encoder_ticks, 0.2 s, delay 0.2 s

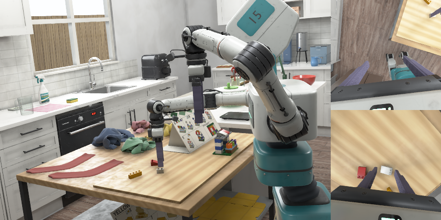R joints 82 40 -80 80 -97 94 33, 540 -251 61, -1 0 -100, -10 99 0, 65. L joints 154 40 -112 104 141 -101 60, 326 181 371, 0 0 -100, 0 -100 0, 128. Torso joints 371. Base. Camera 259 1450 657, 14 -97 -20, -99 -12 -8
2976,2501,1142,2958,944,3122,2427,65,3798,2500,775,3230,3647,897,2726,128,371,0,0,2048

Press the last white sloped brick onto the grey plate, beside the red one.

2971,2495,1140,2951,936,3110,2435,65,3798,2501,775,3229,3648,897,2725,128,371,0,0,2048
